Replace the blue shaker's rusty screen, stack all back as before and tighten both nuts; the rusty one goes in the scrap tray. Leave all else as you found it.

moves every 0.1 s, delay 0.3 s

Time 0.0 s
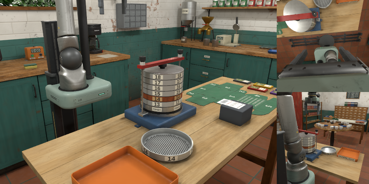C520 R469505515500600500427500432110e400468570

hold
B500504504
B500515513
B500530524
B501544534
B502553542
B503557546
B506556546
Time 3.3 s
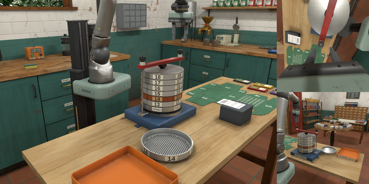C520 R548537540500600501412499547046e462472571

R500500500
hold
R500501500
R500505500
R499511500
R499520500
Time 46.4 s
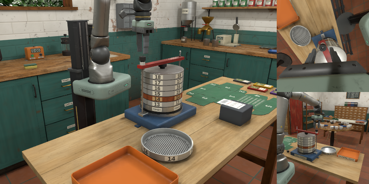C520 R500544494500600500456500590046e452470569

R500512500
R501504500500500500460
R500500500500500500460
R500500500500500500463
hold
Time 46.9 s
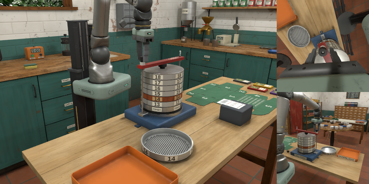C520 R500552494500600500456500590046e452470567

R500500500500496500500
R500500500500477500500
R500500500500457500500
R500500500500447500500
R500500500500446500500
R500500500500446500500
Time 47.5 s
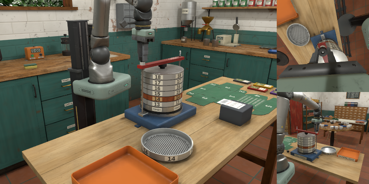C520 R500552494500600500443500583026e452470567

R500500500500446500500
R500500500500446500500
R500500500500446499500
R500500500500446500500
R500500500500446500500
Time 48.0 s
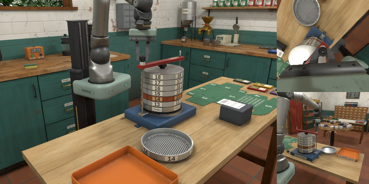C520 R500552494500600500400500495026e451470566

R501500500501446500500
R501500500501446500500
R501500500500446500500
R501500500500446500500
R501500500501446500500
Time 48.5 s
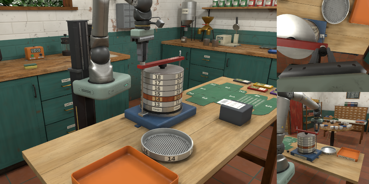C520 R500552494500600500452500412026e450470566

R501500500500446500500
R501500500500446500500e495500496
R501500500500446500500
R500500500500446500500
R500500500500446500500
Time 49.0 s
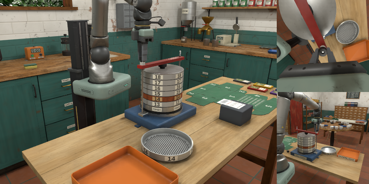C520 R500552494500600500551500414026e449470565

R500500500500446500500
R500500500500450500500
R500500500500469500500
R500500500500489500500
hold
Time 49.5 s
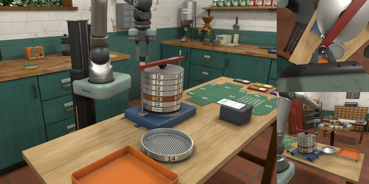C520 R500552494500600500600500499026e447470564

hold
R500500500500503501511
R500500500500510501500
R500500500500530500500
R500500501500549500500
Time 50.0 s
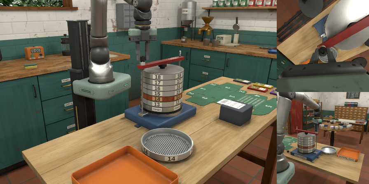C520 R500552494500600500596500526026e447471564

R500500500500557500500
R500500500500558500500
R500500500500558500500
R500500500500559500500
R500500500500559500500
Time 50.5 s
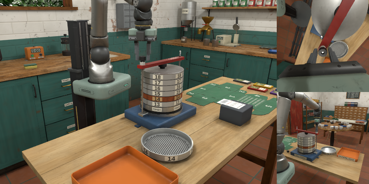C520 R500552494500600500593500462037e448470564

R500500500500559501500
R500500500500559501500
R500500500500558500500
R500500500500558500500
R500500500500559500500
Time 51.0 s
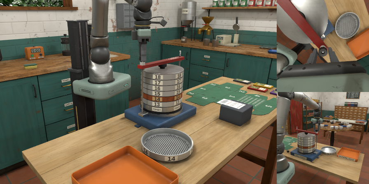C520 R500552494500600500506500400037e450470565

R500500500500559500500
R500500500500559500500
R500500500500559500500
R500500500500558500500
R500500500500558500500
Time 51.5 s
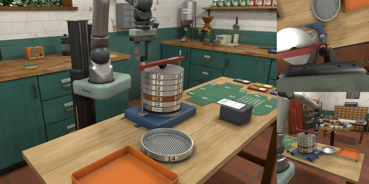C520 R500552494500600500413500451037e451470566

R500500500500559500500e499500499
R500500500500559500500
R499500500500559500500
R501500500500559500500
R500500500500559500500
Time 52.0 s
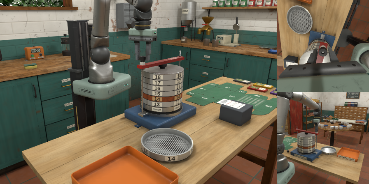C520 R501552494500600500418500557037e452470567

R500500500500558500500
R500500500500555501500
R500500500500538501500
R500500500500518500463
hold
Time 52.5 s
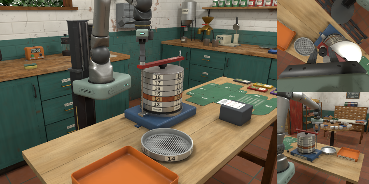C520 R500552494500600500515500599037e452470567

hold
R500500500500500500500
R500500500500496500500
R500500500500477500500
R500500500500456500500
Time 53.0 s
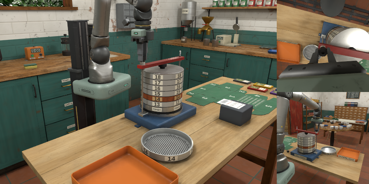C520 R500552494500600500549500587026e453470567

R500500500500446500500
R500500500500444500500
R500500500500444500500
R500500500500445500500
R500500500500445500500
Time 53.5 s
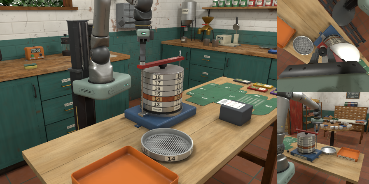C520 R500552494500600500485500599026e453470567

R500500500500445500500
R500500500501444500500
R500500500501444500500
R500500500501445500500
R500500500501445500500
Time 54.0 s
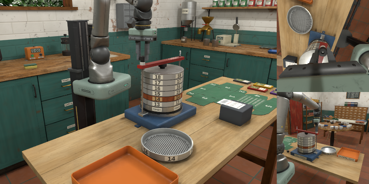C520 R500552494500600500407500536026e452470567

R500500500501445500500
R500500500501444500500e495501496
R500500500501444500500
R500500500501445500500
R500500500501445500500
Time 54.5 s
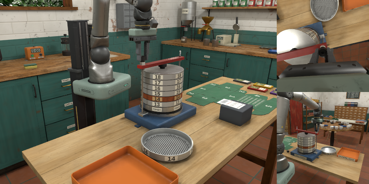C520 R500552494500600499423500436026e451470566

R500500500501444500500
R500500500501444500500
R500500500501445500500
R500500500500445501500
R500500500500444501500
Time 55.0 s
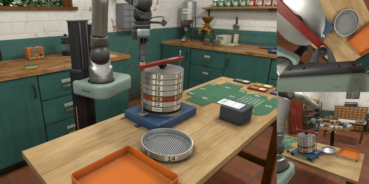C520 R500552494500600500518499402026e449470565

R500500500500444501500
R500500500500445501500
R500500500500445501500
R500500500500448501500
R500500500500468500500
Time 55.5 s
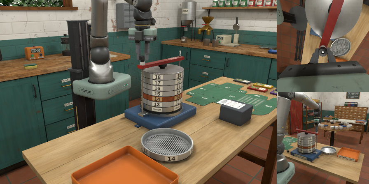C520 R500552494501600500594499467026e448471565

R500500500500489500500
hold
hold
R500500500500503501511
R500500500500510501500
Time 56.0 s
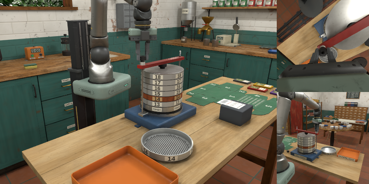C520 R500552494500600500596500526026e447471564

R500500500500530500500
R500500500500549500500
R500500500500557500500
R501500500500558500500
R500500500500559500500
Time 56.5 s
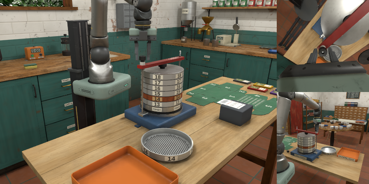C520 R500552494500600500600500494037e448471564

R500500500500559501500
R500500500500559501500
R500500500500559500500
R500500500500558500500
R500500500500558500500e499500499
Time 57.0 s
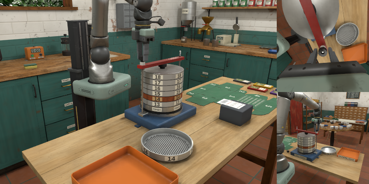C520 R500552494500600500539500408037e449471565

R500500500500559500500
R499500500500559500500
R500500500500559500500
R500500500500559500500
R500500500500559500500
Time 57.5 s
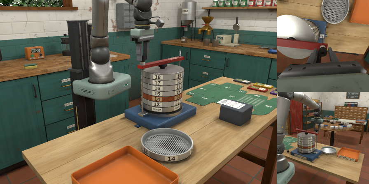C520 R500552494500600500434500425037e450470565

R501500500500559500500
R500500500500558500500
R500500500500558500500
R500500500500559500500
R500500500500559500500
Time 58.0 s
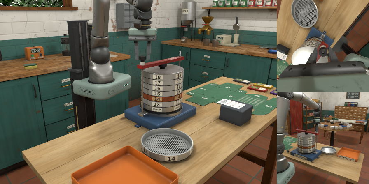C520 R500552494500600500404500527037e451470566

R500500500500559500500
R500499500500559500500
R500500500500559500500
R500500500500555500500
R500500500500537500500
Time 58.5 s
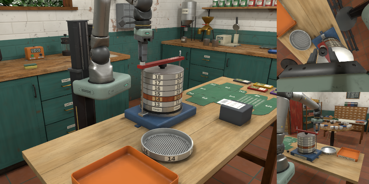C520 R500552494500600500482500598037e452470567

R500500500500517500463
R500500500500506500500
hold
hold
R500500500500496501500
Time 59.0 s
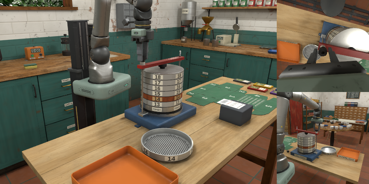C520 R500552494500600500549500587026e453470568

R500500500500476500500
R500500500500455500500
R500500500500447500500
R500500500500445500500
R500500500500444500500
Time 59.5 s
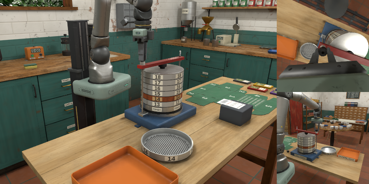C520 R500552494500600500527500596026e453470568

R500500500500445500500
R500500500500445500500e495500497
R500500500500444500500
R500500499500444500500
R500500499500445500500
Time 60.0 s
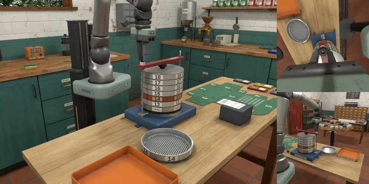C520 R500552494500600500430500571026e452470567

R500500499500445500500
R500500499500444500500
R500500499501444500500
R500500499501445500500
R501500499501445500500
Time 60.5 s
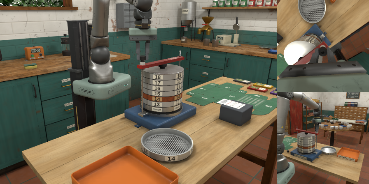C520 R500552494500600500404500474026e451470566

R501500500501445500500
R501500500501445500500
R501500500501444500500
R501500500501444500500
R501500500501444500500
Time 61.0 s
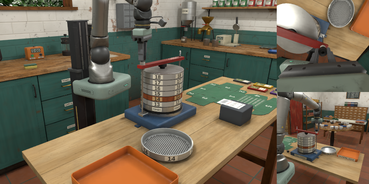C520 R500552494500600500475500403026e450470566

R501500500501444500500
R501500500500445500500
R501500500500445500500
R501500500501445500500
R500500500500445500500
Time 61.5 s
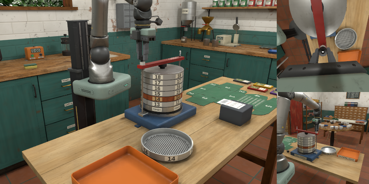C520 R500552494500600500573500431026e449470565

R500500500500448500500e495500496
R500500500500467500500
hold
hold
hold
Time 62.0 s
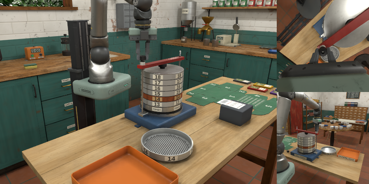C520 R500552494500600500597500522026e447471564

R500500500500503500511
R500500500500510500500
R500500500500530500500
R500500500500549500500
R500500501500557500500
R500500500500558501500
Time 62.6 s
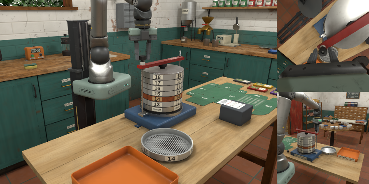C520 R500552494500600500598500520037e447470564

R500500500500559501500
R500500500500559500500
R500500500500559500500
R500500500500559500500
R500500500500559500500
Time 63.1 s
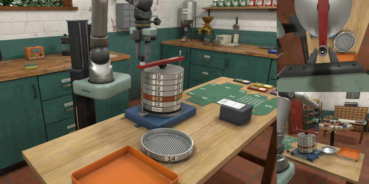C520 R500552494500600500567500426037e449470565

R500500500500558500500
R500500500500558500500
R500500500500559500500
R500500500500559500500
R500500500500559500500
